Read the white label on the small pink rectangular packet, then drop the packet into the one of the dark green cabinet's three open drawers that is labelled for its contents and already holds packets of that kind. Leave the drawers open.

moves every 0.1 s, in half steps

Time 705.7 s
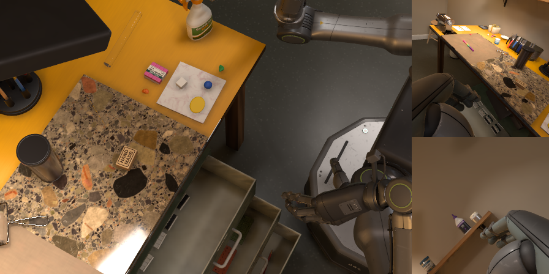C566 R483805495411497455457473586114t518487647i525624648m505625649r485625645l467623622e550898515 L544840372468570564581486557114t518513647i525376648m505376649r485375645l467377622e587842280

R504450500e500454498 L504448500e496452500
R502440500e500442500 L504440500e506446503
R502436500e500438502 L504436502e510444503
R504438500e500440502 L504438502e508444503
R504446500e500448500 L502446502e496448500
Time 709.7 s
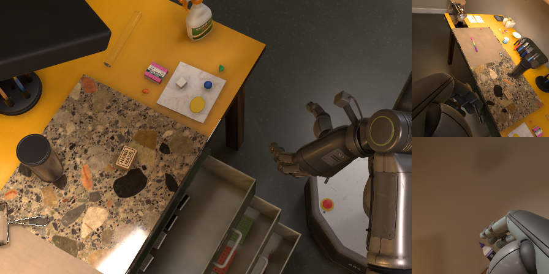C566 R483740494411497455457473586114t518487647i525624648m505625649r485625645l467623622e550832515 L529784380473564571562455564086t518496649i525392650m505391649r485392645l467390628e563773284

L439542538523476470500t500498500i500501500m500503500e347536541
L439542540521476472500t500497500i500502500m500502500e360542543
L443540538519476474500t500506499i500497499m500501500e431524525
L454538535519478474500t500500499i500499500e479506510
L456538533519478474500t500489499i500505500m500504500
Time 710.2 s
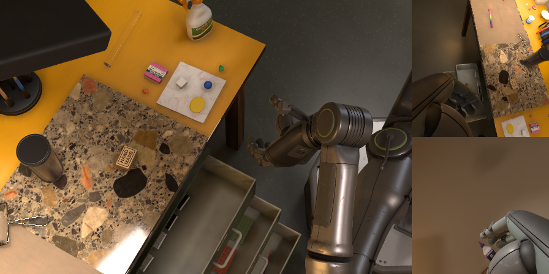C566 R483740494411497455457473586114t518487647i525624648m505625649r485625645l467623622e550832515 L515793388473558577539433564079t518491648i525394650m505395649r485394645l467392629e540779290

L454542533521478474500t500502500i500501500m500501500e448530516
L448544536521476472500m500499500e406562534
L443548538521474470500e391580542
L443548540521474470500e392588548
L449548545521474470500
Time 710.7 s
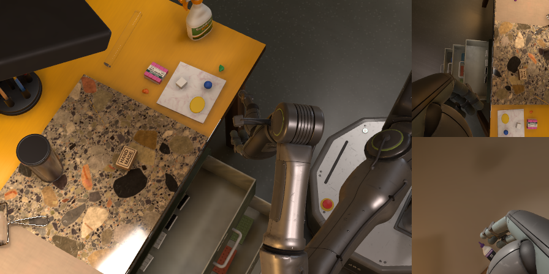C566 R483740495411497455457473586114t518487647i525624648m505625649r485625645l467623622e550832515 L503803397471551581511418556081t518494648i525395649m505395649r485394645l467392629e524790297

L454548549521472472500
L458552556521472470500
R504498502 L459554560521472470500
L459554562521472470500
L459552562521472472500
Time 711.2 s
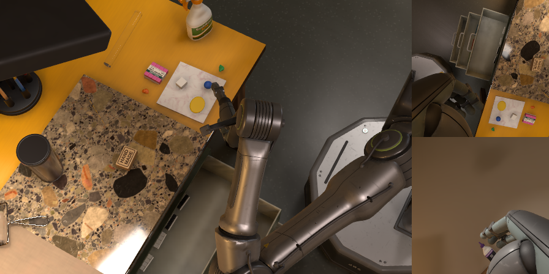C566 R483740495411497455457473586114t518487647i525624648m505625649r485625645l467623622e550832515 L492815409465544582481410540081t518494648i525395649m505395649r485394645l467392629e503813312

L459552558521472472500
L458550556521472470500
L458548556521470470500
L460548556519470470500
L459548558519470470500
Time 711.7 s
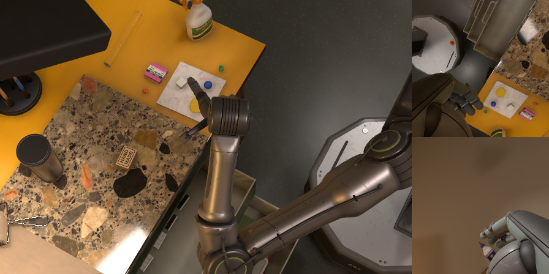C566 R483740494411497455457473586114t518487647i525624648m505625649r485625645l467623622e550832515 L482826421456540580454413519081t518494648i525395649m505395649r485394645l467392629e495834326

L459550558519472470500
L461548560519472472500
L461548560519472472500
L463548562519470472500
L463548562517470470500
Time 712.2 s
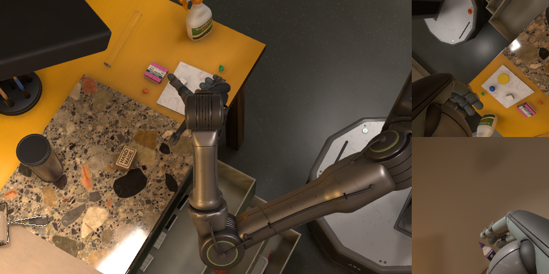C566 R483740495411497455457473586114t518487647i525624648m505625649r485625645l467623622e550832515 L472837434448540576434425495081t518494648i525395649m505395649r485394645l467392629e492852341

L463548562517470470500
L463548562517470470500
L463548562519470472500
L463548562517470472500
L465548563517468472500
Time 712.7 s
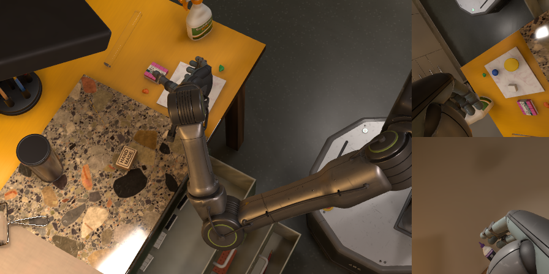C566 R483740494411497455457473586114t518487647i525624648m505625649r485625645l467623622e550832515 L463849448441543569423444469081t518494648i525395649m505395649r485394645l467392629e494868355

L467548563517468472500
L467550565517468472500
L467552563517470472500
L467554563517470472500
L467556561517470472500
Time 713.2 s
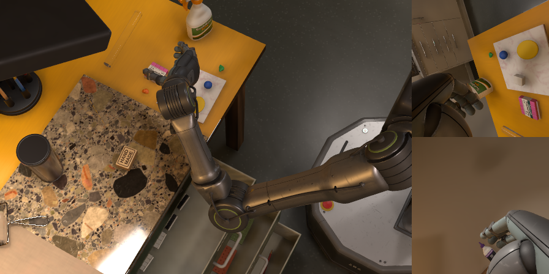C566 R483740495411497455457473586114t518487647i525624648m505625649r485625645l467623622e550832515 L455860460437548561423465448081t518494648i525395649m505395649r485394645l467392629e499880369

L469558559517468472500
L470560557515468472500
L472562553515468472500
L474564549515470472500
L479566544515470473500
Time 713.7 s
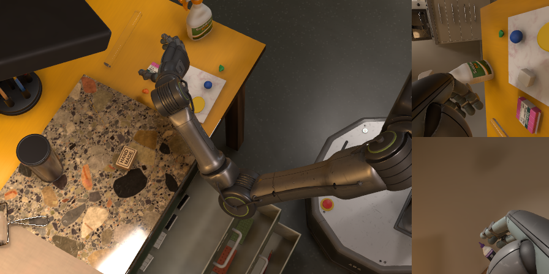C566 R483740495411497455457473586114t518487647i525624648m505625649r485625645l467623622e550832514 L448876473436557551434491426081t518494648i525395649m505395649r485394645l467392629e506890380

L482564538513472477500
L487558531510476479500
L489550525510480483500
L492542517508482485500
L495532511505486489500
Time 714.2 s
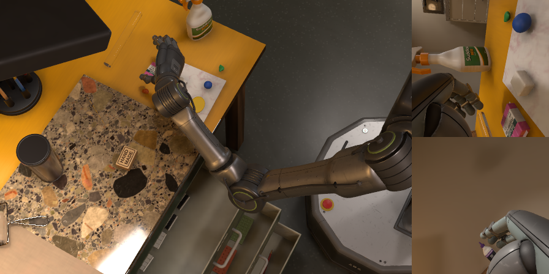C566 R483740495411497455457473586114t518487647i525624648m505625649r485625645l467623622e550832514 L445889478437564544447506415081t518494648i525395649m505395649r485394645l467392629e513896385

L497518506
L502506502502496498500
hold
hold
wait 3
L504496502
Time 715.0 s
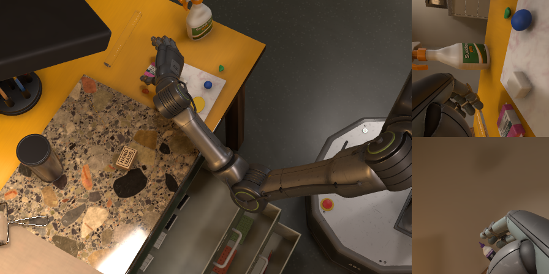C566 R483740495411497455457473586114t518487647i525624648m505625649r485625645l467623622e550832514 L444890479437564544449509414081t518494648i525395649m505395649r485394645l467392629e514898386

L504494502
hold
hold
hold
Lt500499500m500501500r500501500l500502501
L504500498t500496500i500504500m500505500r500505500l500506501
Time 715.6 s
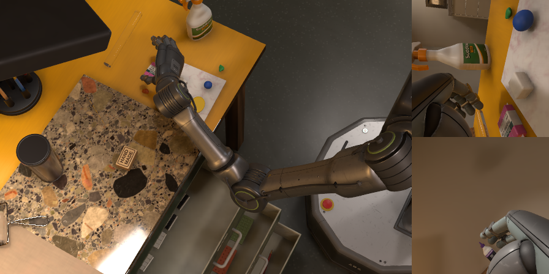C566 R483740495411497455457473586114t518487647i525624648m505625649r485625645l467623622e550832514 L445890479437564544449508414081t518493648i525395649m505395649r485395645l467394630e514898386

L504506496
L504510496t500496500i500504500m500505500r500505500
L504510496t500496500i500504500r500503500
L504510498t500496500i500502500m500501500
L504510496t500501500i500500499m500501500l500499500
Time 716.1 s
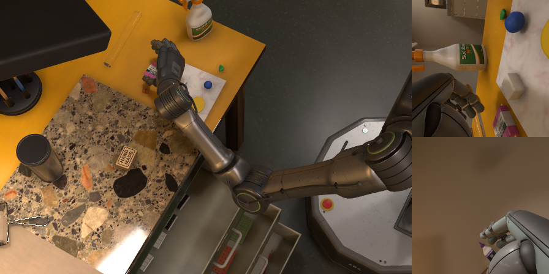C566 R483740494411497455457473586114t518487647i525624648m505625649r485625645l467623622e550832514 L445892478437564544449508414068t518487648i525401649m505401649r485401645l467398630e515899385

L504510496500498500500t500499500i500501500l500500499
L504510496t500493500i500504500m500502500
L504508496t499500500i500501500m500501500
L504510496t500501500m500499500
L504510498m500499500
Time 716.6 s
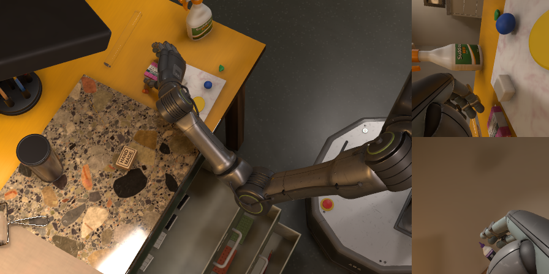C566 R483740495411497455457473586114t518487647i525624648m505625649r485625645l467623622e550832514 L445895477437564543450509414067t518486648i525402649m505402649r485401645l467399629e517901385

L504510498
L504510498
L502510500
L502510500
L502510500
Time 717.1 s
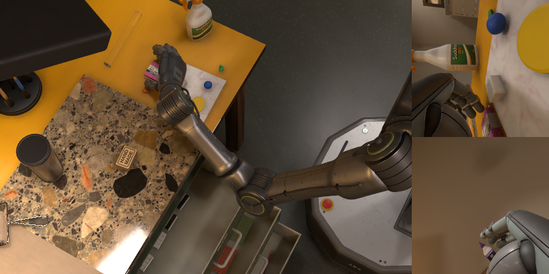C566 R483740495411497455457473586114t518487647i525624648m505625649r485625645l467623622e550832514 L446898477437564543450509414067t518486648i525402649m505402649r485401645l467398629e518902384

L504510500
L504510500
L502510500
L502512500
L502496500
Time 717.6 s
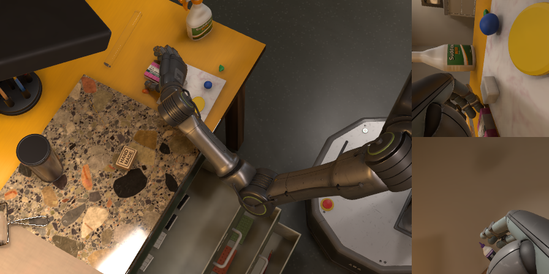C566 R484739494411497455457473586114t518487647i525624648m505625649r485625645l467623622e550832514 L446900477436564543450508414067t515486648i525402649m505402649r485401645l467398629e519903384

hold
Lt504501500
hold
Lt503501500
L502498500t503500500
Lt502498500i500503500m500503500r500502500l500504500
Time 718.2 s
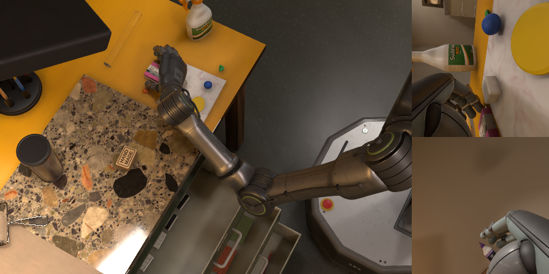C566 R483740495411497455457473586114t518487647i525624648m505625649r485625645l467623622e550832514 L446899477437564543450508414068t517487648i525402649m505402649r485401645l467398629e519902384

Lt501494500i500506500m500506500r500506500l500508500
Lt501491500i500509500m500509500r500509500l500510500
Lt501488500i500510500m500510500r500510500
Lt501490500i500504500m500505500r500505500l500507500
Lt501502500i500504500m500505500r500505500
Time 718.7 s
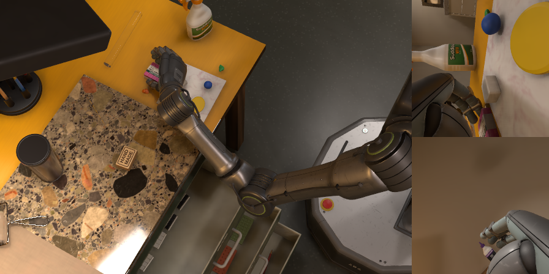C566 R483740494411497455457473586114t518487647i525624648m505625649r485625645l467623622e550832514 L446899477437564543450508414047t517477648i525412649m505413649r485412645l467411629e519902384

Lt501498500i500503500m500500499r500505500l500504500
Lt501490498i500507499m500502499
L502496500t502481496i500508498m500503499
Li500509498
Lt502482497i500512498m500506499r500502500l500502500
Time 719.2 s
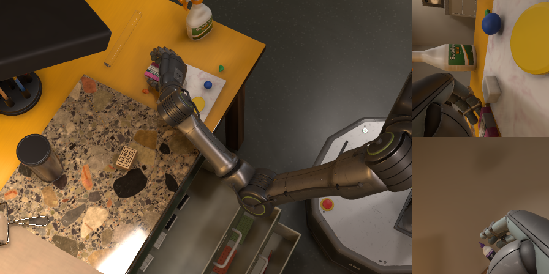C566 R483740494411497455457473586114t518487647i525624648m505625649r485625645l467623622e550832514 L446899477437564543450509414044t518475647i525412649m505414649r485417645l467415629e519902384

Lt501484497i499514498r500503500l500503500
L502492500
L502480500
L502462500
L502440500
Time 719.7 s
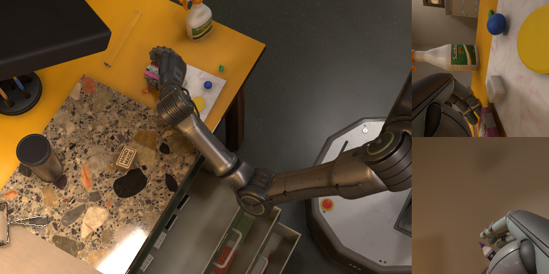C566 R483740495411497455457473586114t518487647i525624648m505625649r485625645l467623622e550832514 L446897477437564543450509414044t518475648i525412649m505415649r485420645l467417630e518901384

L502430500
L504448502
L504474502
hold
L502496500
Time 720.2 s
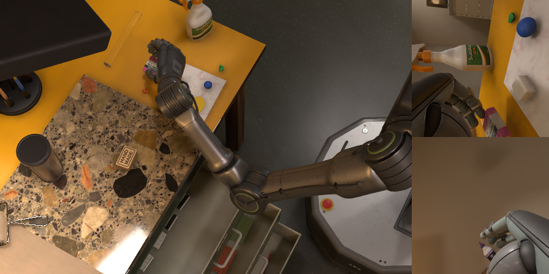C566 R483740495411497455457473586114t518487647i525624648m505625649r485625645l467623622e550832514 L446888477437564543450509414027t518465646i524421648m505420648r485420645l467417630e514898385

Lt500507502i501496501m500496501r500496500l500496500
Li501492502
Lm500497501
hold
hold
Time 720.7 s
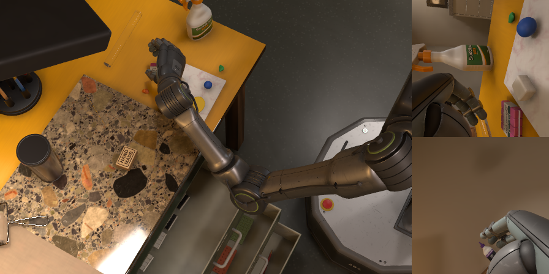C566 R483740495411497455457473586114t518487647i525624648m505625649r485625645l467623622e550832514 L446888477437564543450509414037t518472648i525417649m505417649r485416645l467414629e514898385

L502498500498492498500t500501500i500499500m500499500r500499500l500499500
L502498502496482496500t500505500i500495500m500495500r500495500l500495500
L504500504497474492500t500508500i500492500m500492500r500492500l500492500
L505502507495470489500t500510500i500490500m500490500r500490500l500490500
L507504507495468489500t500511500i500490500m500490500r500490500l500490500
